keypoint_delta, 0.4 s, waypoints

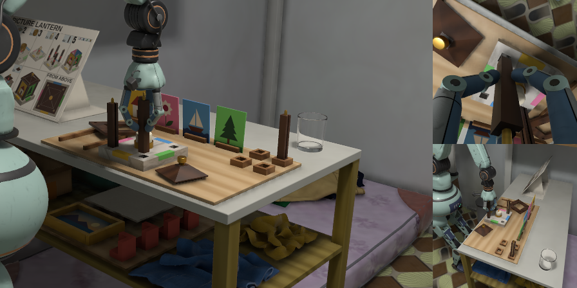R -151 405 1389, -1 100 -1, -75 0 66, 17, tips 0 -15 146, 16 9 146, -14 8 146. Base. Camera 1298, 1 30 95, 100 -4 0

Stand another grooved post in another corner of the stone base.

R502508497485500512507500493t500509496i487493493m514493493
